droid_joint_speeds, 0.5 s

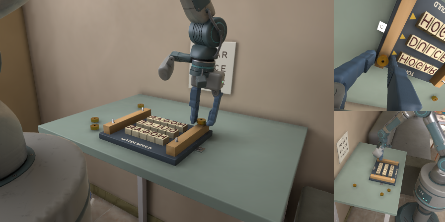R joints 63 36 108 6 38 -29, 281 -458 59, 5 5 -100, 62 78 7, 35. Torso joints 151. Base. Camera -348 -220 311, 92 -22 -32, -22 -97 2

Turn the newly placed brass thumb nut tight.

[-0.01, 0.01, -0.01, -0.22, 0.07, -1.99, 0.61, 0.000, 0.000, 0.000, 0.000]
